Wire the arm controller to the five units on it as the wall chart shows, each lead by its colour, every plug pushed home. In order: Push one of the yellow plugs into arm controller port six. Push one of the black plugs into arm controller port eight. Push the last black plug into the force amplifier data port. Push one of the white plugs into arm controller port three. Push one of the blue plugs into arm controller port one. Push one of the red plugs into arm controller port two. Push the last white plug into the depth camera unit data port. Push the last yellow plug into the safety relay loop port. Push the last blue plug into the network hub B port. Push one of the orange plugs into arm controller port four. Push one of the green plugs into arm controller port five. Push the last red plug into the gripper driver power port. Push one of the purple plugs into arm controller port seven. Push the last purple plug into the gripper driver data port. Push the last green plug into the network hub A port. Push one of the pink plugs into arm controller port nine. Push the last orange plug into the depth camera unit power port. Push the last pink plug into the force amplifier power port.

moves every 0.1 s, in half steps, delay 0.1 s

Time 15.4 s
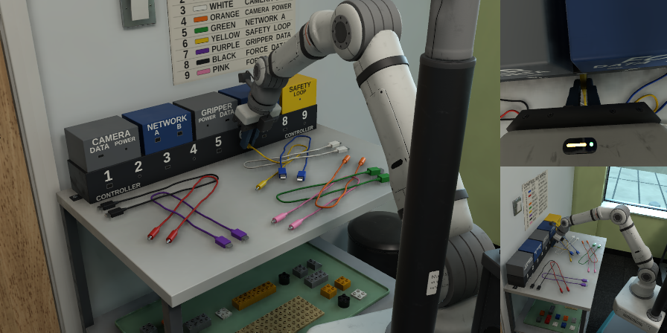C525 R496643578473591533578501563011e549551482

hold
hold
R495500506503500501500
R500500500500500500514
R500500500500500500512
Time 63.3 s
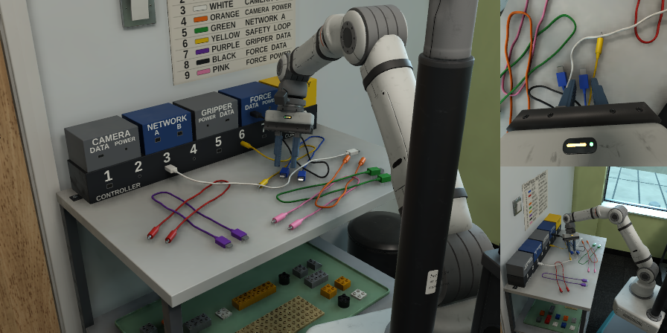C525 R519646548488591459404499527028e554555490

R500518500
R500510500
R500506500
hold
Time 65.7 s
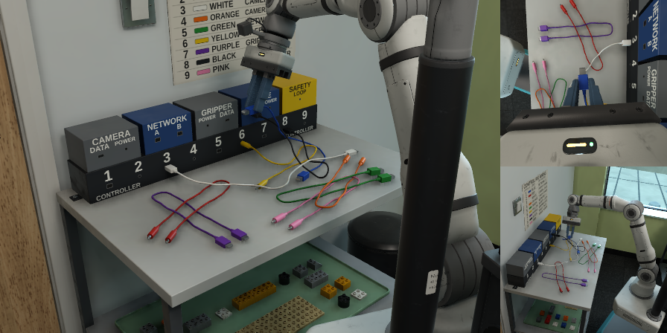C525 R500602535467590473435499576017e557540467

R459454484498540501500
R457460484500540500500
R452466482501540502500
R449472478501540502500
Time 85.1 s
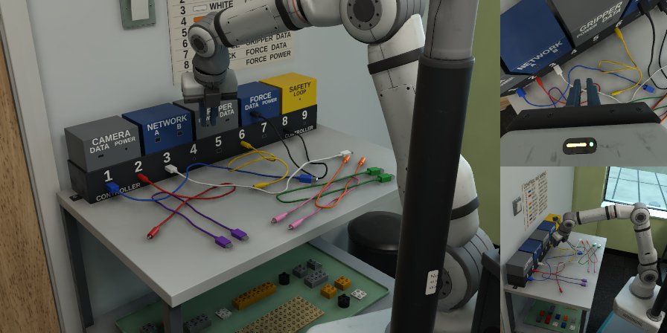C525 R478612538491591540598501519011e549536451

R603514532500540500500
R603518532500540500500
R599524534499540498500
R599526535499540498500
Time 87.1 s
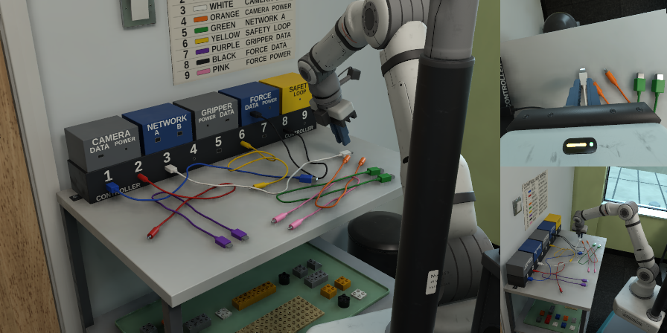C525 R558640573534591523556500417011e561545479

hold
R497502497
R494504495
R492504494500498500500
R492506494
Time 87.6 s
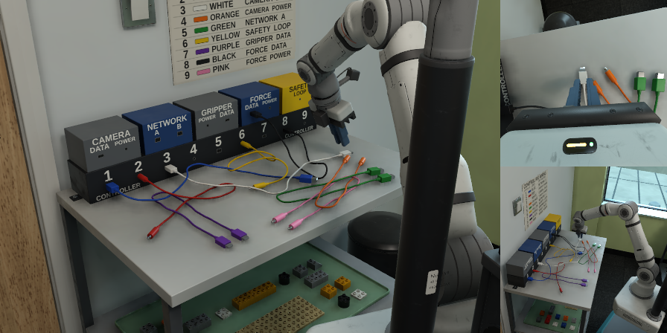C525 R558640573534591523556500417011e560545478

R492506494
R492504494500498500500
R489504493
R489504493
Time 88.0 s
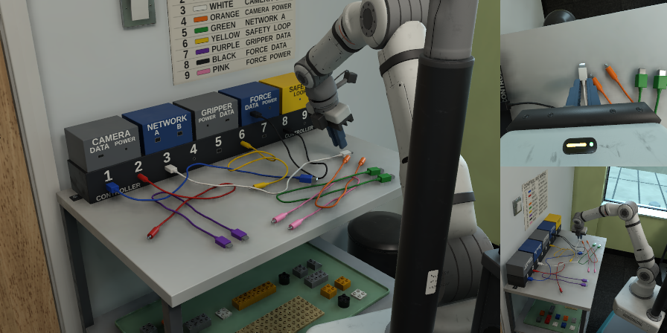C525 R556641572534591523557500418011e560545478

R492504494500498500500
R492504494
R494506494
R494508495
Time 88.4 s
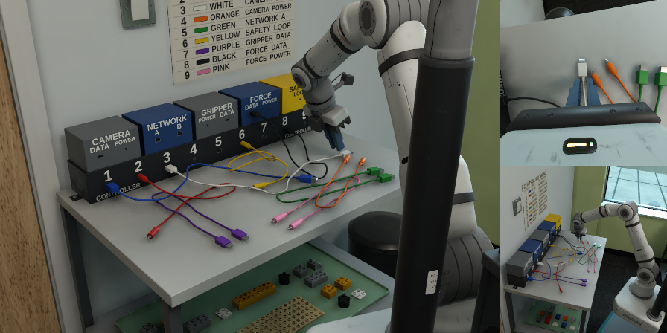C525 R554642570534591524558500418011e559545477

R497510497500498500500
R497512499
R497512499
R497512499
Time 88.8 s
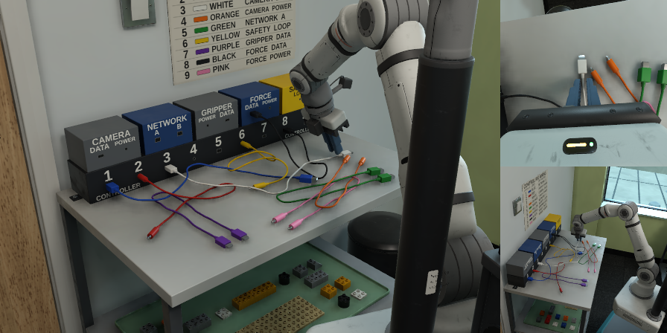C525 R553645570534591524559500419011e558545478

R499512498
R500512500
R500510500
R500508500
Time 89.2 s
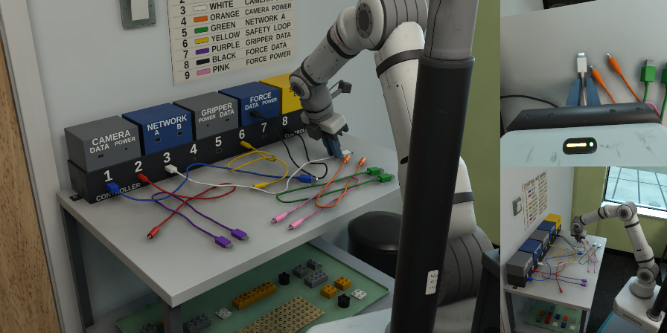C525 R553647569534591524559500419011e558546479

R502506499500500500521
hold
R500500500
hold
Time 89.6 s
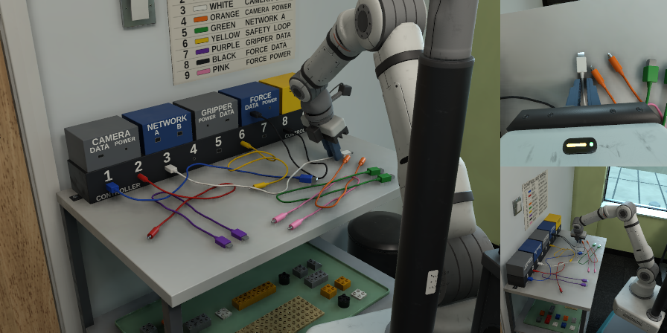C525 R553648569534591524559500419019e558546479

hold
hold
R503500501
R506500505
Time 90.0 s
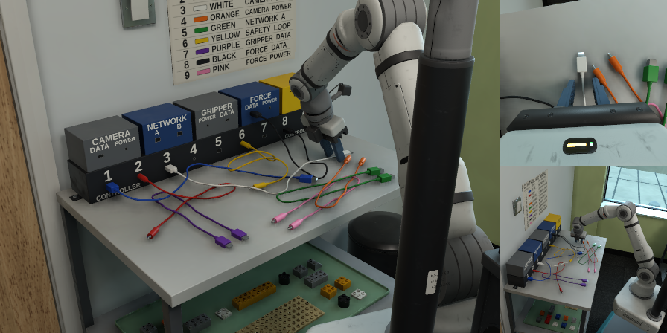C525 R553648569534591524559500419032e558546479

R509500508
R511498507
R511498507
R511500507
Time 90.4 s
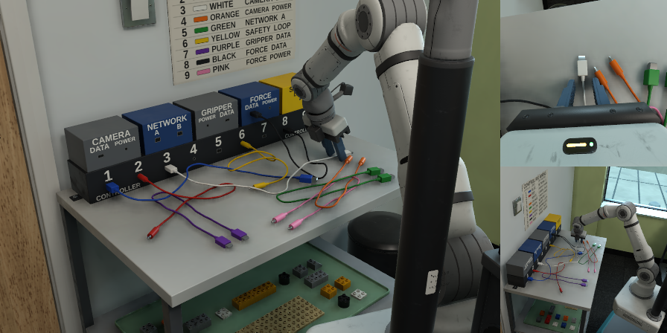C525 R554648571534591524559500419032e559546480

R511500507
R510500505
R510500505
R511502507
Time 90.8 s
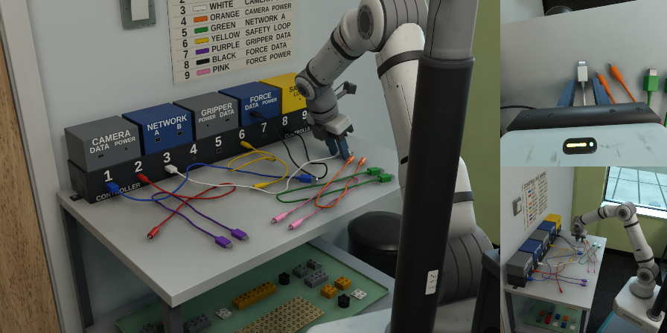C525 R557648572534591524558500419032e559547481

R511502507
R511502507
R511500507
R508498506
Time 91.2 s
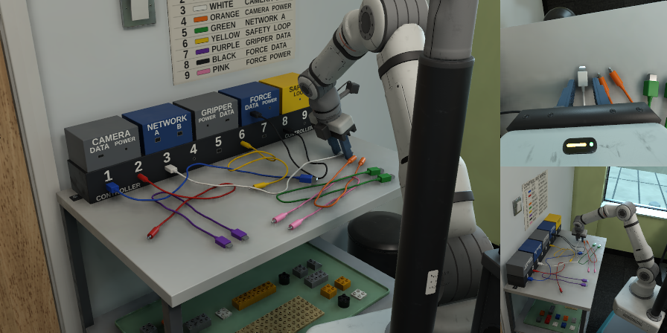C525 R559648573534591524559500419032e560547482

hold
R501500502
hold
R500500500
hold
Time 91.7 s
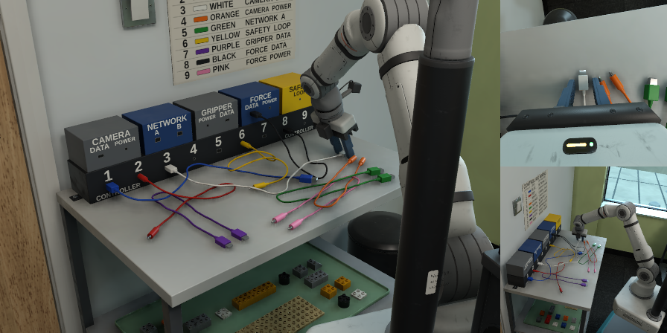C525 R560648574534591524559500419032e561547482

R499502498
R497502499500500500468
hold
R500500500
hold
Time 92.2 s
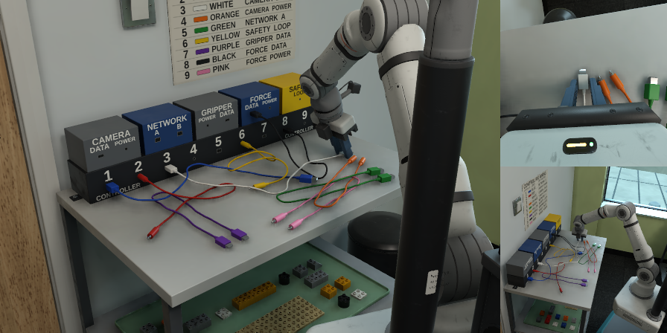C525 R559649574534591524559500419018e560547482

hold
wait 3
R500488500
R497470499
R491442497500498500500
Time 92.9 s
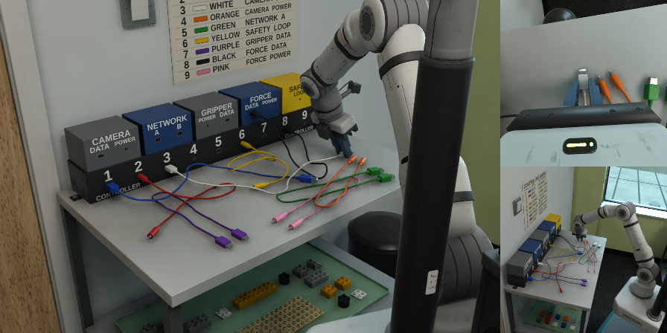C525 R560648574534591524559500419017e561547482

R479422492500496500500
R465408484500492500500
R457404476500488500500
R450406468500482500500
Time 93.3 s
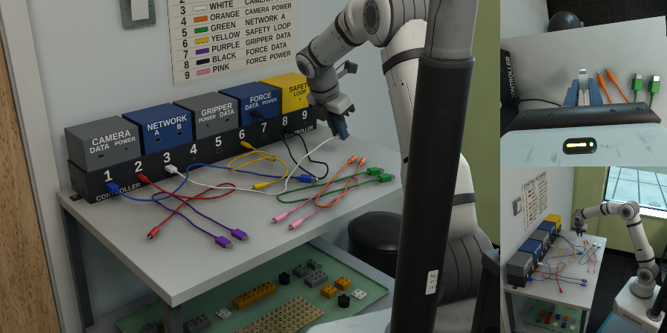C525 R555633573533591525561500421017e561543475

R446410463500478500500
R442416456500474500500
R439422452500470500500
R436428449500468500500
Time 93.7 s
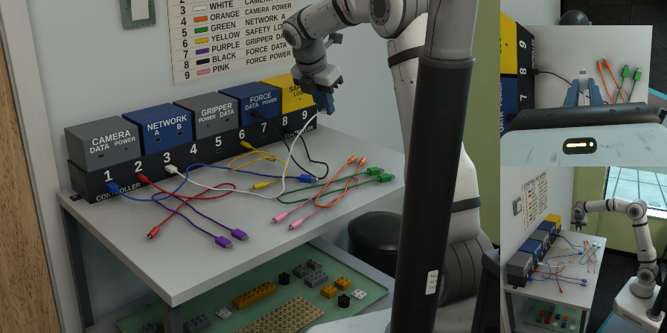C525 R542612564528591532575500433017e561536460

R432432446500466500500
R430438445500464500500
R428444445500462500500
R427452448500460500500
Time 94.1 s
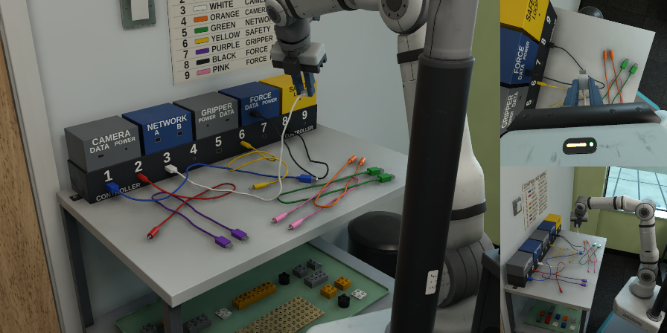C525 R530600554520591537587500451017e562533451

R425460448500462500500
R423466449500462500500
R421470450500462500500
R420476452500462500500
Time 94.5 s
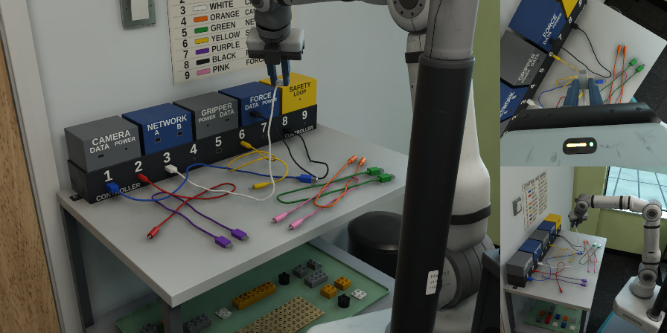C525 R514591543510590542597500477017e563531443

R418482453500462500500
R415490456501460502500
R410496455501460502500
R406502456501462502500
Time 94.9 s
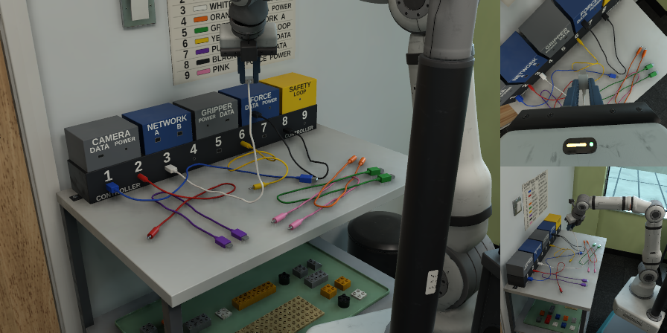C525 R497587533498590543600500505017e562531440

R403510458498462501500
R401518460500462500500
R397528461500464500500
R397536461501466502500
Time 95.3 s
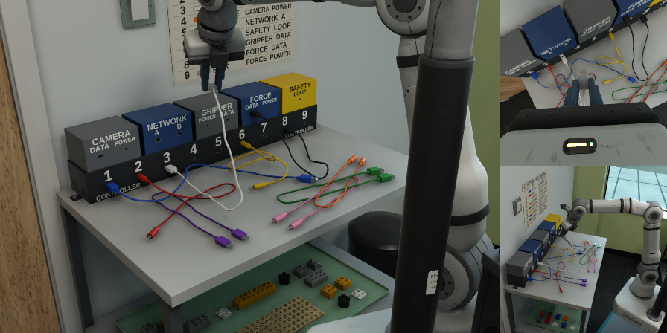C525 R477589524486590541595500533017e557532441

R400542463501470502500
R405548465501474502500
R406556469498478501500
R410562474498482501500
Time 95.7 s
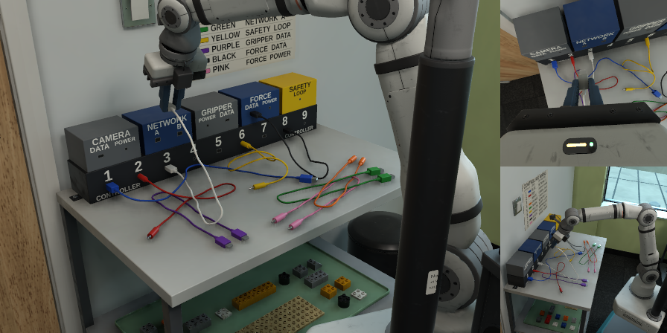C525 R456597516477590538585500552017e548534444

R412564480501486502500
R417568489501492502500
R422570498
R432566505
